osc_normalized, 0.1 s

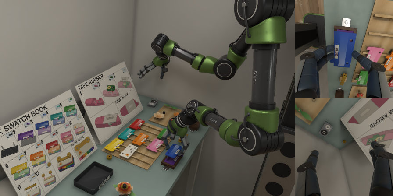R 617 -268 1032, 43 -4 -90, 53 82 22, 126, tips 0 -75 146, 12 74 147, -12 74 147. L 309 88 880, 0 -1 -100, 100 1 0, 41, tips 0 28 145, 12 -30 146, -12 -31 146. Base. Camera -7 1119 1675, 37 -81 -46, -88 -46 9

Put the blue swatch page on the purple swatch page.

[0.000, 0.000, 0.000, 0.000, 0.000, 0.000, -1.00, 0.000, 0.000, 0.000, 0.000, 0.000, 0.000, 0.000, 0.000, 0.000, 0.000, 0.000, -0.011, 0.000, 0.000, 0.000, 0.58, 0.000, 0.000, 0.000, 0.000, 0.000, 0.000, 0.000, 0.000, 0.000, 0.000, 0.000, 0.000]
